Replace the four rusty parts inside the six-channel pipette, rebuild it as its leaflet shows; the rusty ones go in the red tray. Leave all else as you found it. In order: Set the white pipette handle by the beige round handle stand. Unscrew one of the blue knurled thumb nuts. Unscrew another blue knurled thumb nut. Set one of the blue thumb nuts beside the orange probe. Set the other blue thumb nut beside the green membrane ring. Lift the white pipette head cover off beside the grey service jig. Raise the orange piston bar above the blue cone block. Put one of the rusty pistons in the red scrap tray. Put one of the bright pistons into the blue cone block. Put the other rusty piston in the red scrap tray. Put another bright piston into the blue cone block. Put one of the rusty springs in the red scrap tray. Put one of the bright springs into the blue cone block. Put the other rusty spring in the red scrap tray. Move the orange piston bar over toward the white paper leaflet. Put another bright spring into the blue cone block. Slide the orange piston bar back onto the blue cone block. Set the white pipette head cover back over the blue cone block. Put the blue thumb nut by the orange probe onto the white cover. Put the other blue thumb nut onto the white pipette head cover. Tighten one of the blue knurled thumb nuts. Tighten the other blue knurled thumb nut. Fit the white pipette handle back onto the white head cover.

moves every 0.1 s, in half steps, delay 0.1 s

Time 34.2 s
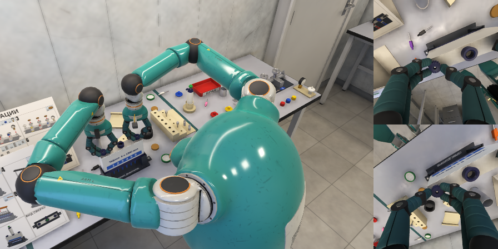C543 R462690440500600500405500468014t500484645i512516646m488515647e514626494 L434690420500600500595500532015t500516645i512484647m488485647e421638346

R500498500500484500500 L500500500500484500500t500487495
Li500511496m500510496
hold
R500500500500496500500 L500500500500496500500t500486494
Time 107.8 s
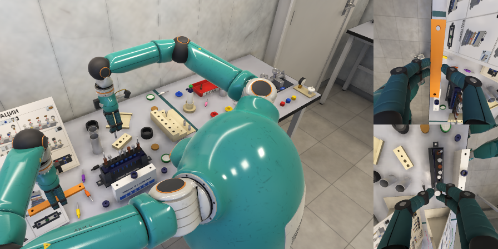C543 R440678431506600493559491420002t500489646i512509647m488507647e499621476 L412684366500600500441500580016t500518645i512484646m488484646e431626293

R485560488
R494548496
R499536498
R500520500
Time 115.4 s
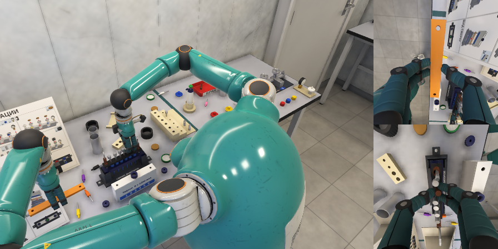C543 R453701434500600500560500420003t500491645i512512646m488509646e506630486 L413684366500600500441500580016t500518645i512484646m488484646e431626293

hold
hold
R500482500
R500464500
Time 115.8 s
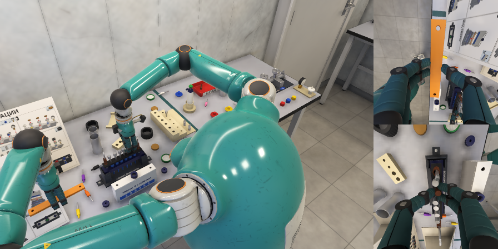C543 R453700434500600500560500420003t500490645i512512647m488509646e506629486 L413684366500600500441500580016t500518645i512484646m488484646e431626293

R500446500
R502434499
R504416503502502499500e508448498
R507408510503504501500e513442500
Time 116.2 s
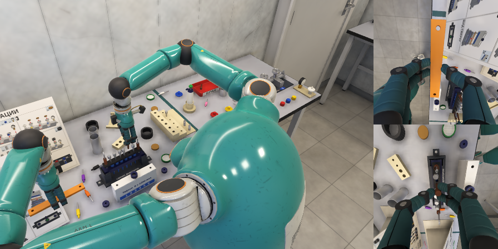C543 R453686434500600501560500420003t500490645i512512647m488509646e507621486 L413684366500600500441500580016t500518645i512484646m488484646e431626293

R521418532504506500500m500499500
R538442557504506500500
R550470578505506502500
R556492588507508501500
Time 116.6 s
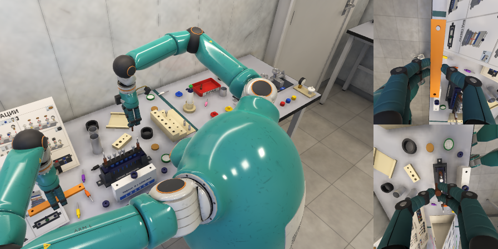C543 R462672448499600505555505417003t500490645i512512647m488509646e517613493 L413684366500600500441500580016t500518645i512484646m488484646e431626293

R557502590507510501500e579492550
R557502590507508501500e582490544
R557502590507508501500
R558502589509510500500
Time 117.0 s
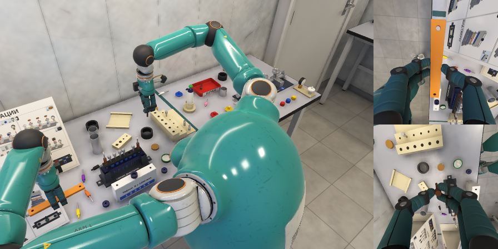C543 R474673468498599510549510414003t500490645i512512647m488509646e536612504 L413684366500600500440500580016t500518645i512484646m488484646e431625293

R557502592510512502500
R557502592508510503500
R557502590508510503500
R558502589511512504500e588494510
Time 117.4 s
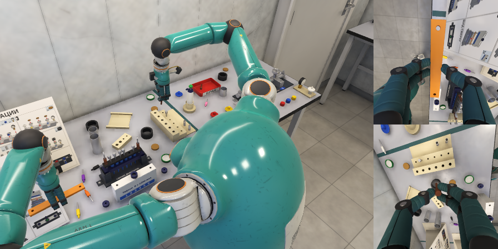C543 R485673486497599516543516411003t500490645i512512647m488509646e555613509 L413684366500600500441500580016t500518645i512484646m488484646e431626293

R557502590511512504500e585494504
R557502590510510502500e580498500
R557504590511510504500
R558502589509512504500
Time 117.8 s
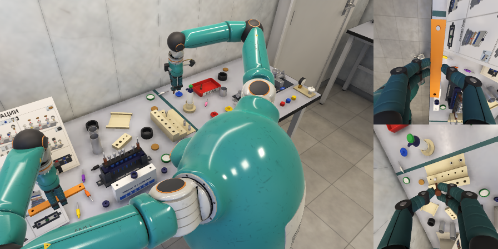C543 R498673507495597524535524409003t500490645i512512647m488509646e574612509 L412683366500600500441500580016t500518645i512484646m488484646e431625293

R558504589509512504500
R557502590509510504500
R557502590509510504500
R558502589509510504500
